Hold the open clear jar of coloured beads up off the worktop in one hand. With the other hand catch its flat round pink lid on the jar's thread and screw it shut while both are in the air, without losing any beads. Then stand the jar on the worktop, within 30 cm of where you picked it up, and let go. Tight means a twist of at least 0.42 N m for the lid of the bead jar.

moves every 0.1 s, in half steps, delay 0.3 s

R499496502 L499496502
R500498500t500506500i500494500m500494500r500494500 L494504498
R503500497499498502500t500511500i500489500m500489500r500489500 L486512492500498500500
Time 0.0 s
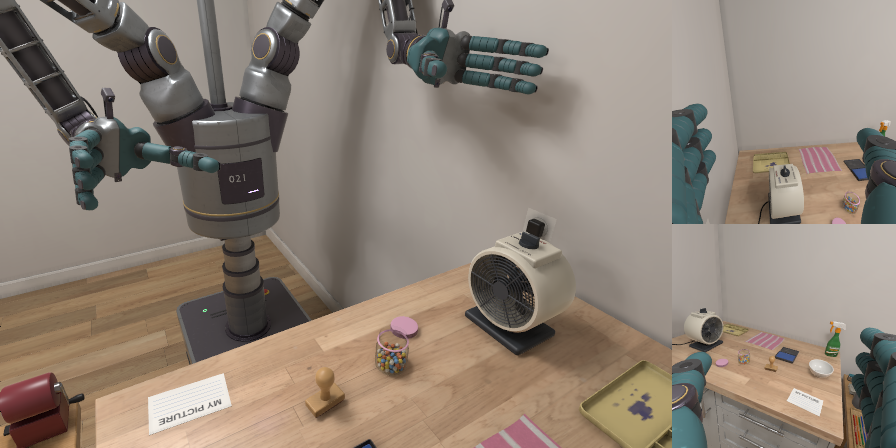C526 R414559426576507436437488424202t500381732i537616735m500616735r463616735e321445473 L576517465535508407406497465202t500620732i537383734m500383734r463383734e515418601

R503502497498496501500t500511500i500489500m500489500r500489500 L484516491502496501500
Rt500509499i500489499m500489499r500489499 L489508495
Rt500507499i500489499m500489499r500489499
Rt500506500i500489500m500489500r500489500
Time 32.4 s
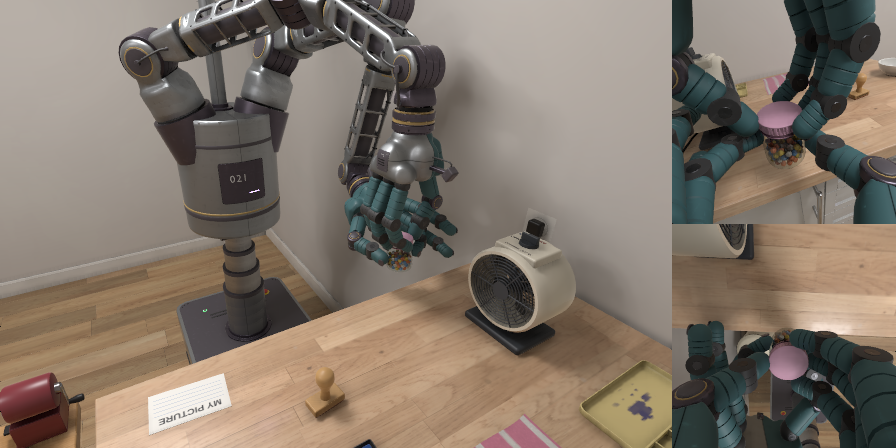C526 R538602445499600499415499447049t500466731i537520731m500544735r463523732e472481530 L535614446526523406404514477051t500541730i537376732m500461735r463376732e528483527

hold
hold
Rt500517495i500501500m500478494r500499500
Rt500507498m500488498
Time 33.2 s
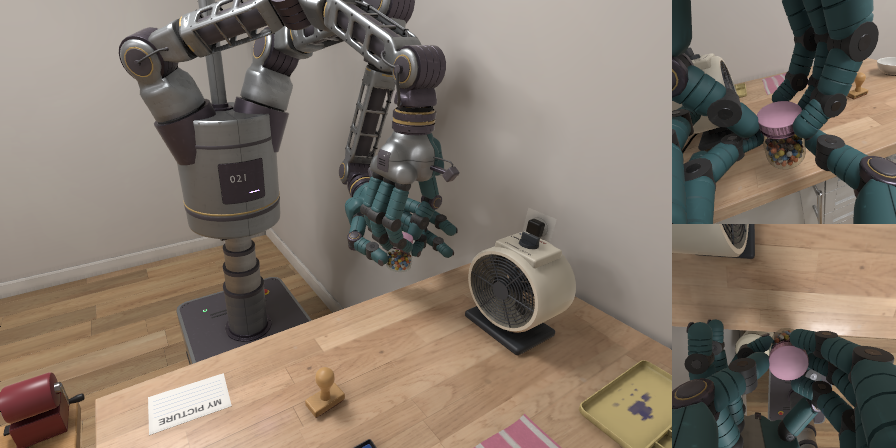C526 R537603445499600499417499444051t500465731i537520731m500544736r463523732e473481531 L535615446526524406404515477051t500541730i537376732m500461734r463376732e528483527

Rt500496500i500507501m500504499r500506500 L498496501500498500500
Rt500488500i500519503m500508499r500518502
Rt500488501i500522503r500519502
Rm500503500
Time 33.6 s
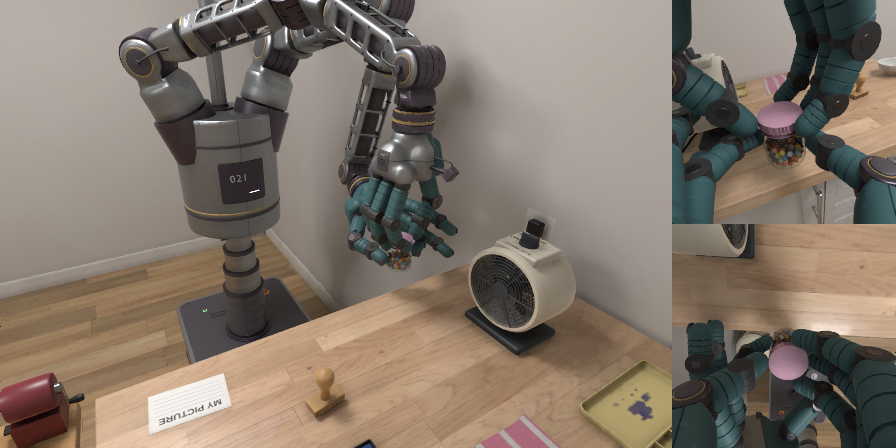C526 R537603445499600500417499445055t500463731i537522731m500547736r463525732e473481531 L535614446526524406404514477051t500541730i537376732m500461734r463376732e528483527

Ri500508501m500498499r500507501
Ri500503501m500496500
Ri500502501m500495500
R498488501t500497500m500495500
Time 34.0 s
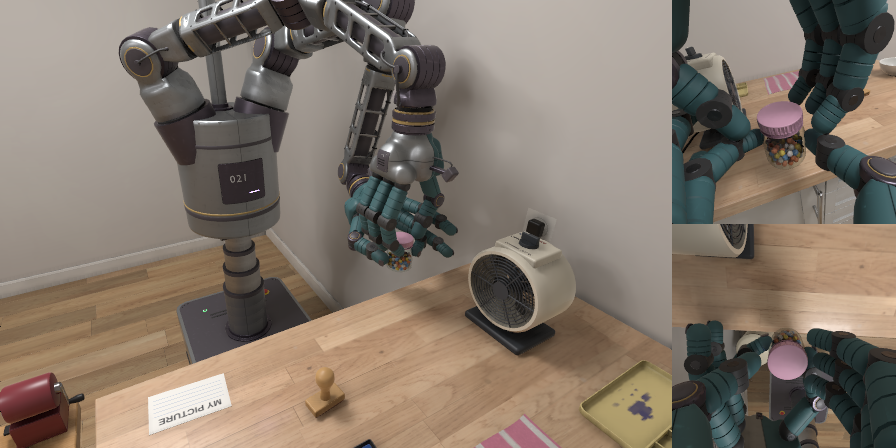C526 R537603445499600500416499445073t500453732i537544734m500554735r463544734e473481530 L535615446527524407404514476051t500541730i537376732m500461734r463376732e528483527

R498476501r500501500
R498456501t500497501
R494438500t500499500
R483418493t500501500 Lt500478494m500540484
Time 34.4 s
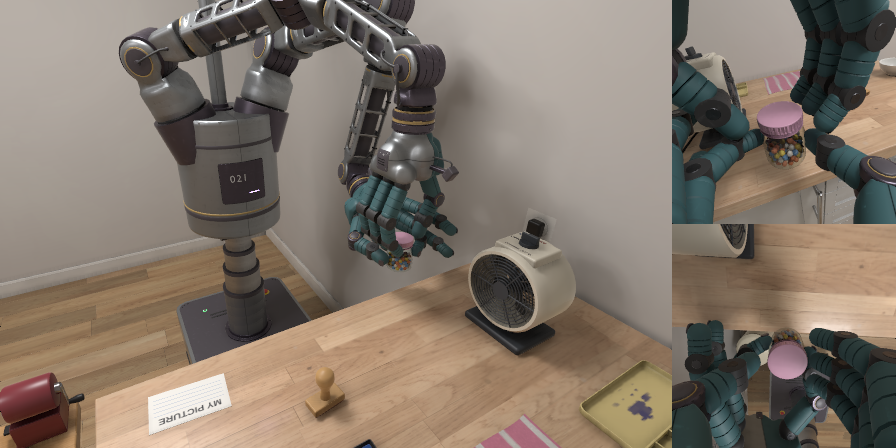C526 R538602445499600500416499445069t500451732i537547735m500548735r463546734e472481530 L535615446527524407404514476051t500541730i537376732m500461734r463376732e528483527

R470406483t500501500 L496496501
R444420465 L494498492
R421448448e478470469 L490500483500498500500
R406474435e478480460 L484504460500492500500
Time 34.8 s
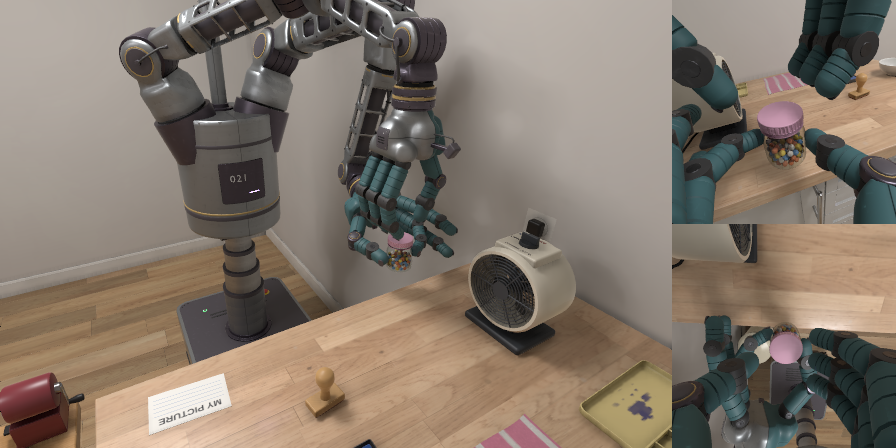C526 R536589444500600499416499445069t500450732i537547735m500547735r463546734e471475531 L535615446527524406404514476051t500542731i537376732m500462734r463376732e528483527

R401484432e477484456 L480510440500488500500
R401484432e476484453 L474514426500486500500
R401484434e476486453 L475516428500486500500
R402482436499502502500e476488453 L475524435500486500500
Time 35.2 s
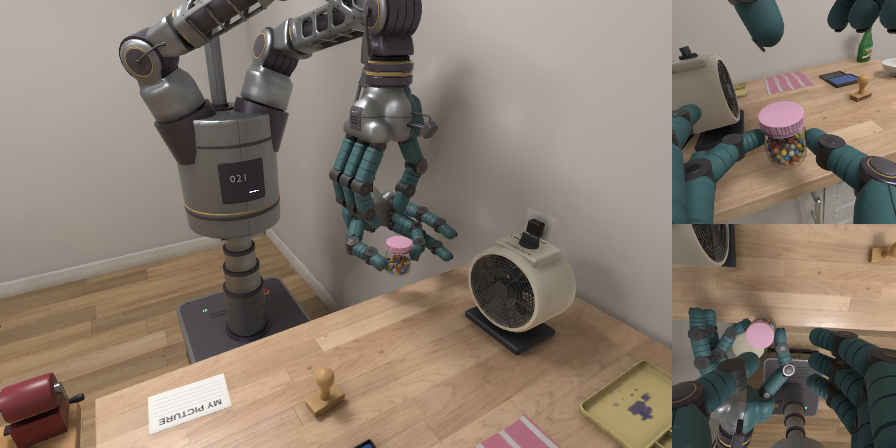C526 R521580434500600499417500445069t500450732i537547735m500547735r463546734e465465528 L533616441529523407405514474051t500542731i537376732m500463733r463376732e527484525

R403484439e475492451 L478532439502486501500
R416486444e478498454 L481538451502490501500
R430488453e483502460 L485536465502494499500
R451488467e488506469 L491528481500496500500
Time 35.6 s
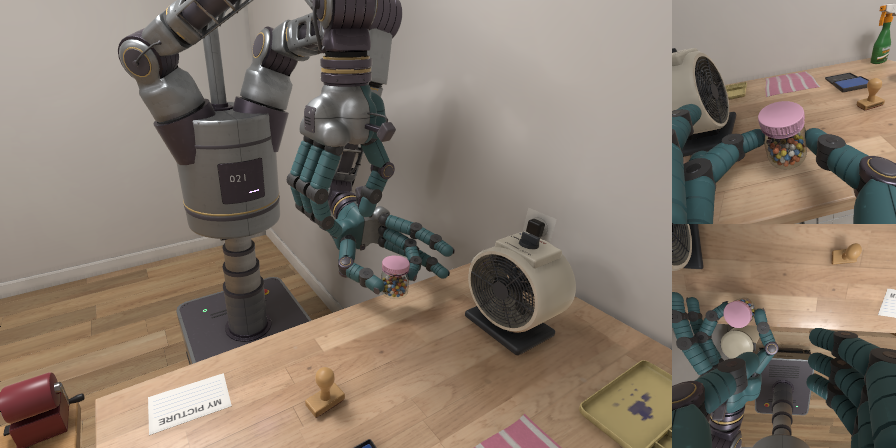C526 R502577420500600500416500445069t500450732i537547735m500547735r463547734e460459521 L530621427538523410408514465051t500542731i537376732m500463733r463376732e520491517

R468492482 L495516490500498500500
R483496495 L496506499
L498498501
hold
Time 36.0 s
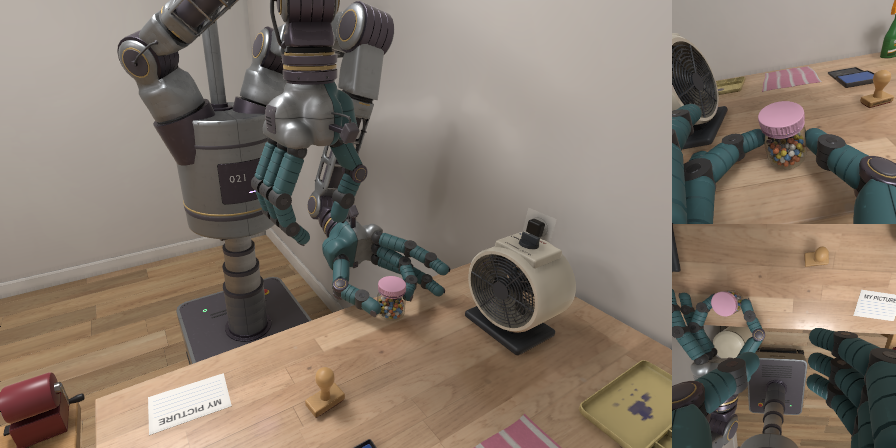C526 R490575411500600500416500445069t500450732i537547735m500547735r463547734e455457514 L528628420542523412409514460051t500542731i537376732m500463733r463376732e516499512

R498496501
hold
L498496499
hold
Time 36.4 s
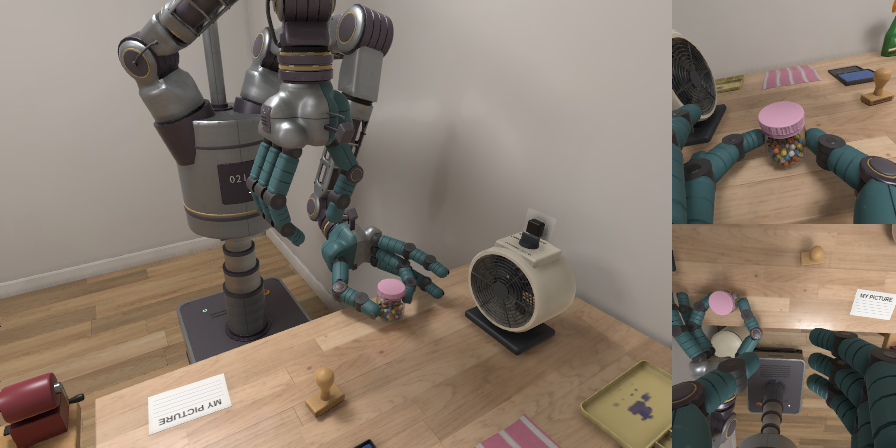C526 R489575410499600500416499446069t500450732i537547735m500547735r463547734e455457513 L527629419542523412409514460051t500542731i537376732m500463733r463376732e515500512

L498498501
L498504501
L498506501502500499500
L498508501
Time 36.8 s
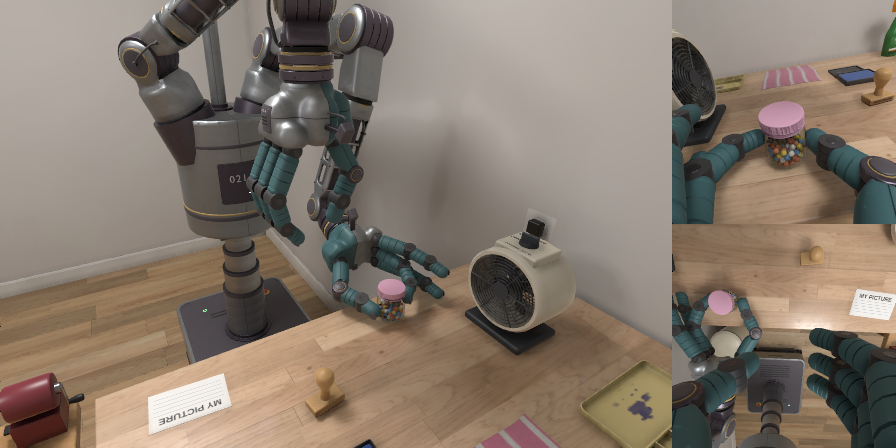C526 R489575410499600500416499446069t500450732i537547735m500547735r463547734e455457513 L528629419542523412409514460051t500542731i537376732m500463733r463376732e515500512

L498506501
L498508501
L498506501
L498508501
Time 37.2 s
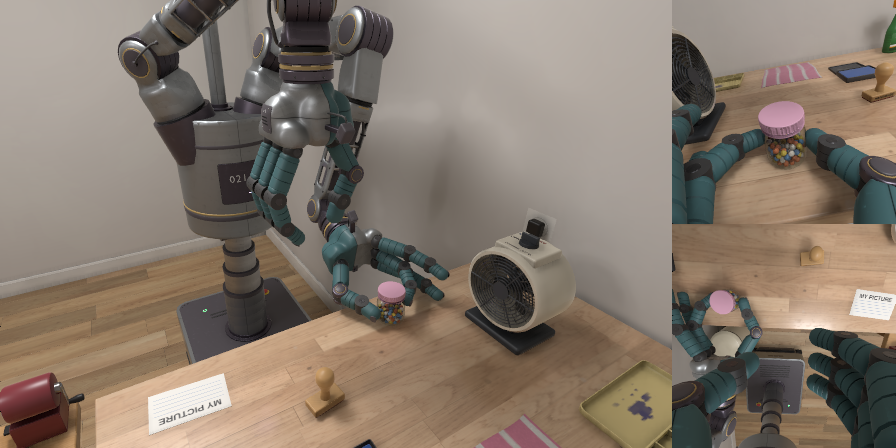C526 R489575410499600500416499446069t500450732i537547735m500547735r463547734e455457513 L528631419542524413409515460051t500542731i537376732m500463733r463376732e515501511

L498496501
hold
hold
hold
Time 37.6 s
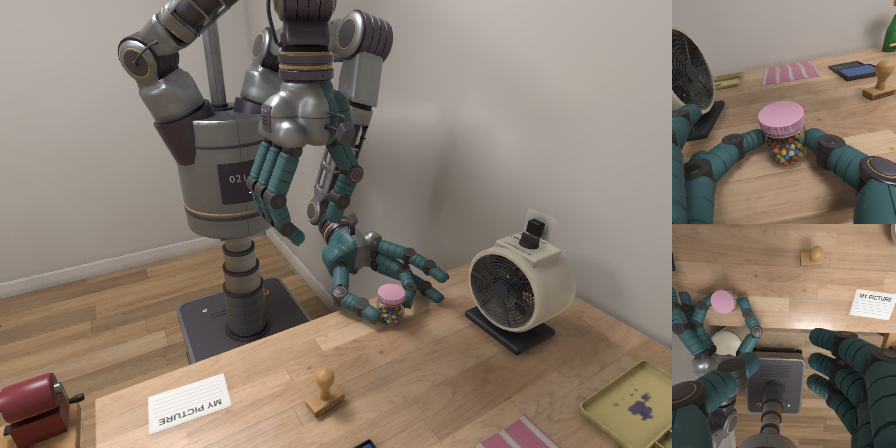C526 R489575411499600500416499446069t500450732i537547735m500547735r463547734e455457513 L528632419542524413409515460051t500542731i537376732m500463733r463376732e515503511

hold
hold
Lt500478494m500534488
Lt500490498m500516496
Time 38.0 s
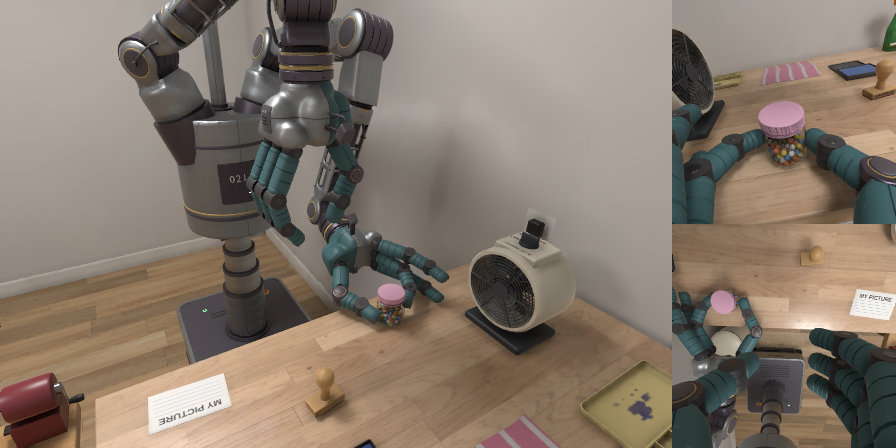C526 R489575410499600500416499446069t500450732i537547735m500547735r463547734e455457513 L528632419542524413409515460051t500542731i537376732m500463733r463376732e515503511

Lt500501500m500501500
Lt500501500m500499500
Lt500501500m500499500
Lt500502500m500499500
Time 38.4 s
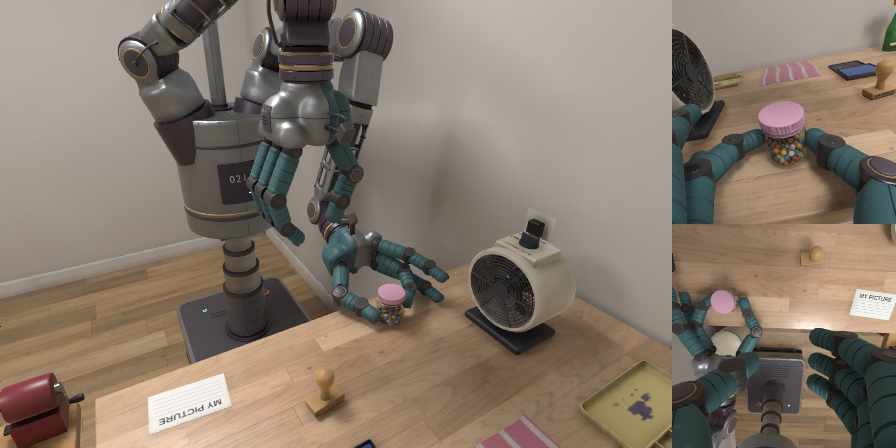C526 R489575410499600500416499446069t500450732i537547735m500547735r463547734e455457513 L528632419542524413409515460053t500543731i537376732m500462734r463376732e515503511

Lt500504500m500497500
Lt500511500i500481490m500488500r500481490
Lt500512500i500473485m500486500r500478488
Lt500508500i500474484m500491500r500478487
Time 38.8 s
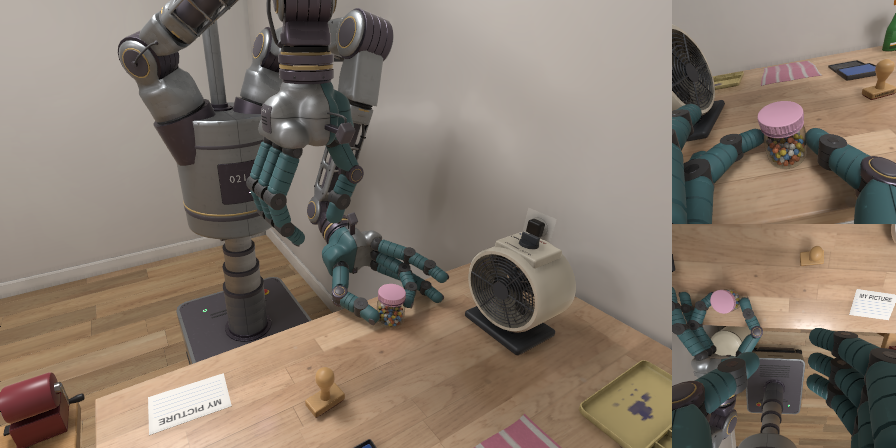C526 R489575410499600500416499446069t500450732i537547735m500547735r463547734e455457513 L528632419542524413409515460058t500545731i537376732m500459734r463376732e515503511

Li500480486r500480486
Li500486489r500483487
Li500491493r500488490
L496494505i500495496r500494495
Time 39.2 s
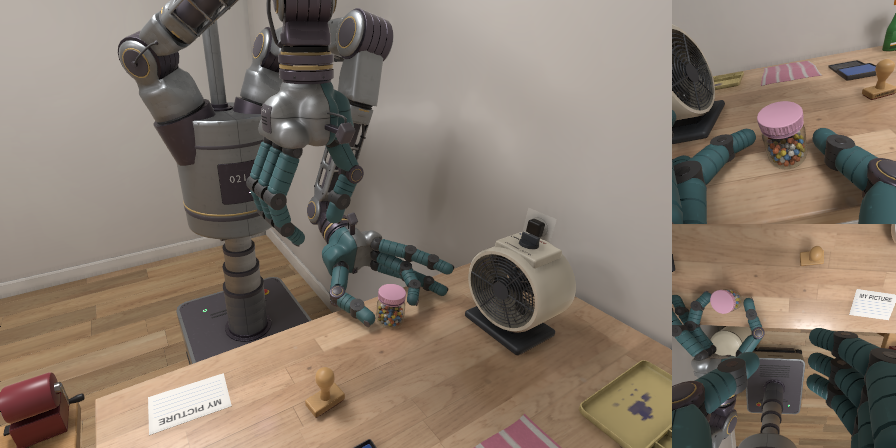C526 R489575410499600500416499446069t500450732i537547735m500547735r463547734e455457513 L528632419542524413409515460080t500556731i537351719m500447734r463355721e515503511

L492492512i500498498
L487488523
L481484536i500499499r500499500
L473474549500500500500i500495496
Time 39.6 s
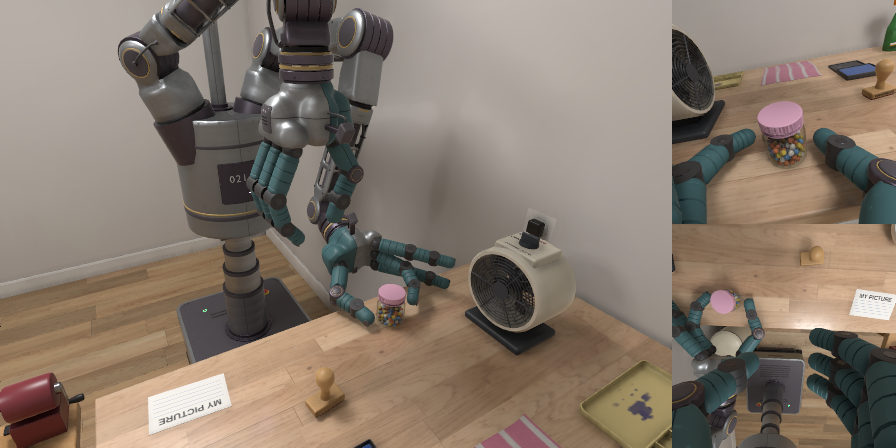C526 R489575410499600500416499446069t500450732i537547735m500547735r463547734e455457513 L528632420542524413409515460081t500556731i537336707m500447734r463337707e515503511

L468462559
L466446565i500498498
L465436569e501456511
L468432561e497454510
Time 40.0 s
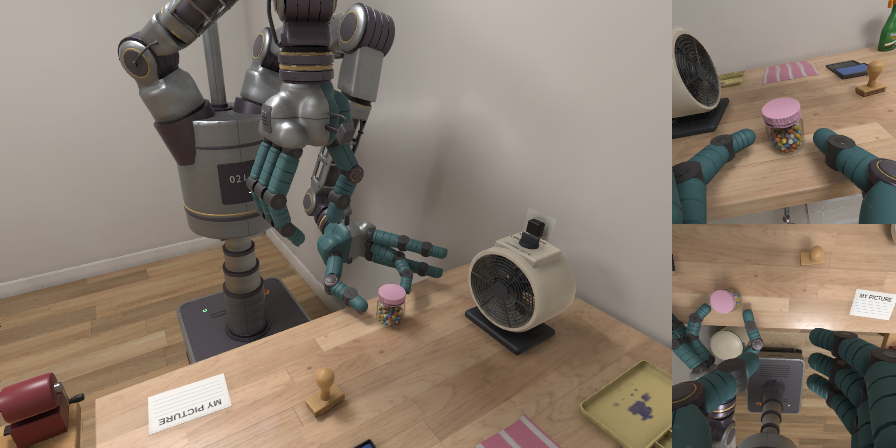C526 R489575410499600500416499446069t500450732i537547735m500547735r463547734e455457513 L524629426542525413409515461081t500556731i537338708m500447734r463335706e516500512

L470436552e497458510
L479448538e500470508
L486464525
L492480512
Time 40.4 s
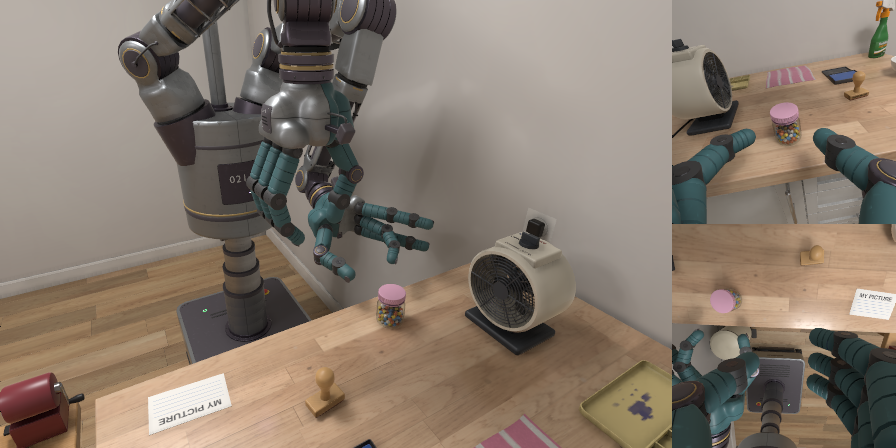C526 R489575411499600500416499446069t500450732i537547735m500547735r463547734e455457513 L517617441542526413409515461081t500556731i537335706m500447734r463337708e517490515

hold
hold
hold
hold
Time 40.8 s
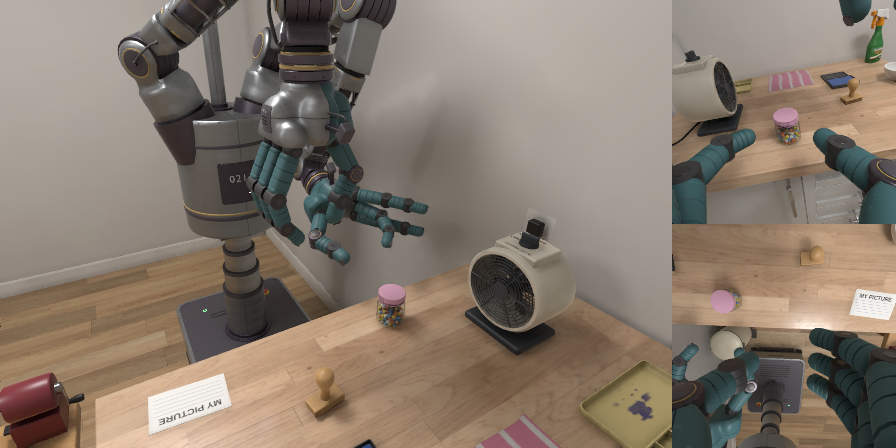C526 R489575410499600500416499446069t500450732i537547735m500547735r463547734e455457513 L515611445542525413409515461081t500556731i537336706m500447734r463337708e517484517

hold
hold
L498496501
hold
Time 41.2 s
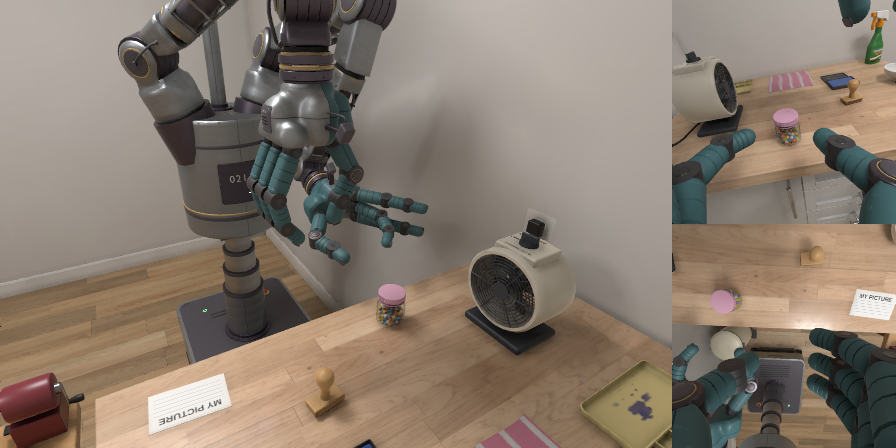C526 R489575410499600500416499446069t500450732i537547735m500547735r463547734e455457513 L515611445542525413409515460081t500556731i537336706m500447734r463337708e516485517

hold
hold
hold
hold
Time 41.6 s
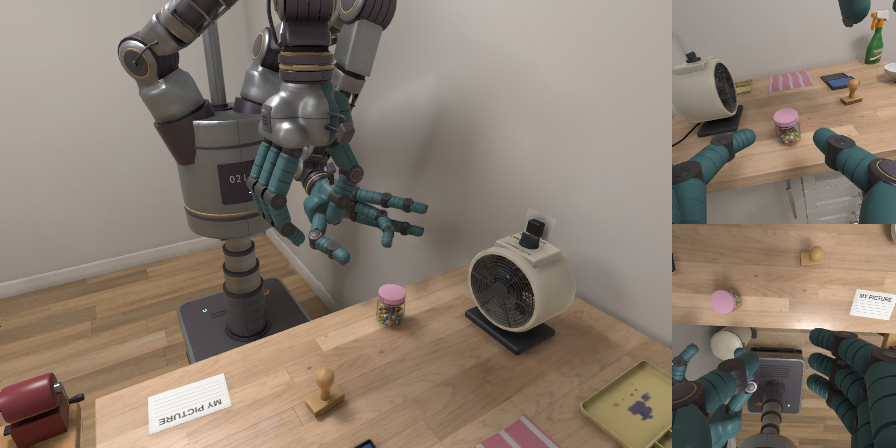C526 R489575410499600500416499446069t500450732i537547735m500547735r463547734e455457513 L515611445542525413409515460081t500556731i537336706m500447734r463337708e517485516

hold
hold
hold
hold
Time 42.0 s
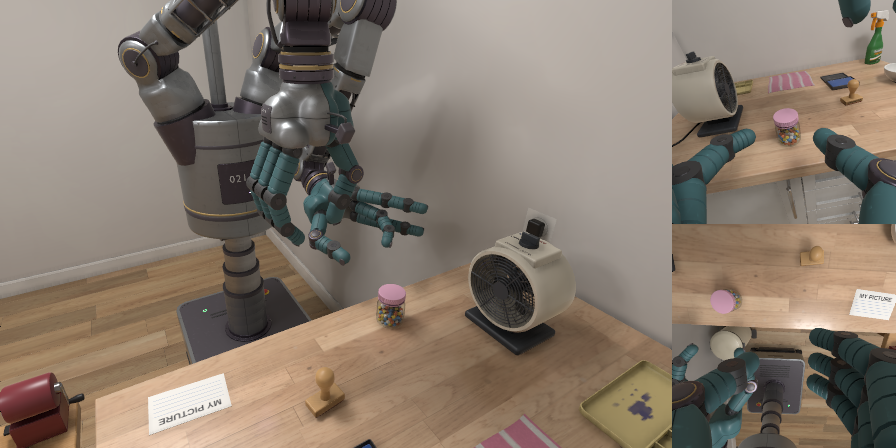C526 R489575410499600500416499446069t500450732i537547735m500547735r463547734e455457513 L515611445542525413409515460081t500556731i537336706m500447734r463337708e517485516

hold
hold
hold
hold
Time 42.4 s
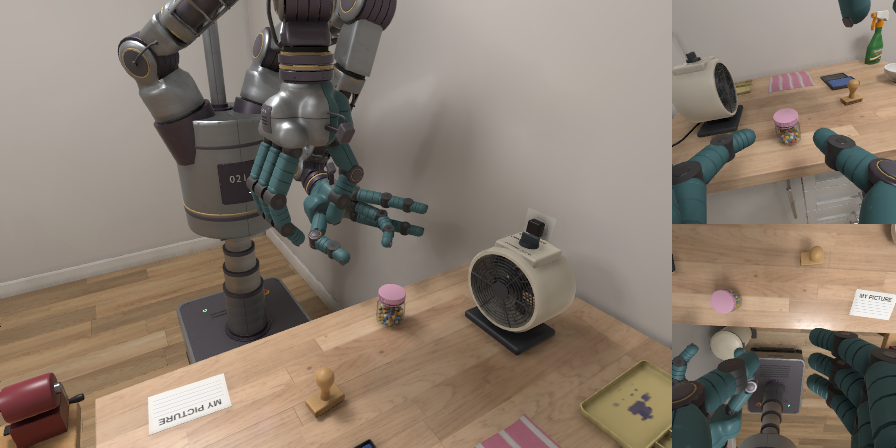C526 R489575410499600500416499446069t500450732i537547735m500547735r463547734e455457513 L515611445542525413409515460081t500556731i537336706m500447734r463337708e517485516

done
